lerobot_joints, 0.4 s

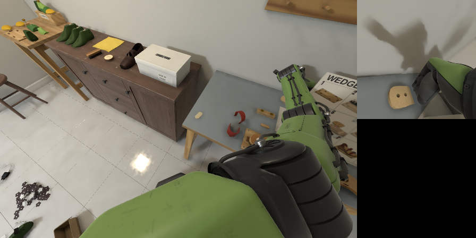R joints 20 64 46 -74 72, 302 -831 62, -23 -31 -92, -19 -91 36, 0, tips 21 44 80, 17 47 124, 6 44 75, -10 40 66. Torso joints 621. Base. Head -22 58. Camera 114 -26 562, 49 -20 -85, -38 -93 0
{"j1.pos": 19.9, "j2.pos": 64.1, "j3.pos": 46.1, "j4.pos": -73.7, "j5.pos": 72.2, "grip.pos": 0, "thumb_x.pos": 21.3, "thumb_y.pos": 44.2, "thumb_z.pos": 80.5, "index_x.pos": 17.3, "index_y.pos": 46.8, "index_z.pos": 124.2, "middle_x.pos": 6.0, "middle_y.pos": 43.7, "middle_z.pos": 74.6, "ring_x.pos": -10.2, "ring_y.pos": 40.1, "ring_z.pos": 66.4, "t1.pos": 620.9, "forward.pos": 0.0, "left.pos": 0.0, "turn_left.pos": 0.0, "pan.pos": -22.0, "tilt.pos": 58.0}

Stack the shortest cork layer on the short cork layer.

{"j1.pos": 16.7, "j2.pos": 62.2, "j3.pos": 44.3, "j4.pos": -69.2, "j5.pos": 73.9, "grip.pos": 0, "thumb_x.pos": 21.6, "thumb_y.pos": 44.9, "thumb_z.pos": 81.3, "index_x.pos": 17.0, "index_y.pos": 48.7, "index_z.pos": 125.3, "middle_x.pos": 6.0, "middle_y.pos": 43.7, "middle_z.pos": 74.5, "ring_x.pos": -10.2, "ring_y.pos": 40.1, "ring_z.pos": 66.3, "t1.pos": 620.9, "forward.pos": 0.0, "left.pos": 0.0, "turn_left.pos": 0.0, "pan.pos": -22.0, "tilt.pos": 57.9}
